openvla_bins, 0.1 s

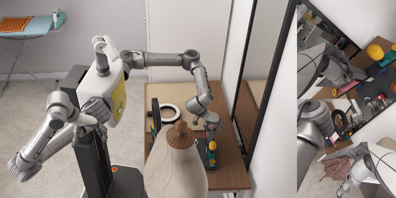R -247 168 1263, -5 88 48, 88 -19 43, 104, tips 9 -10 133, 25 112 135, 7 113 135, -11 113 131. L 356 176 1741, 5 64 77, -100 -1 8, 25, tips 15 -29 134, 26 -70 135, 7 -71 135, -11 -46 60. Base. Camera 1515, -4 -76 -65

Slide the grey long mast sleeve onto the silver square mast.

128 128 128 128 128 128 255 128 128 128 128 128 128 128 128 128 128 128 128 128 128 128 128 128 128 65 128 129 128 128 128 128 128 128 128 128 128 128 128 128 128
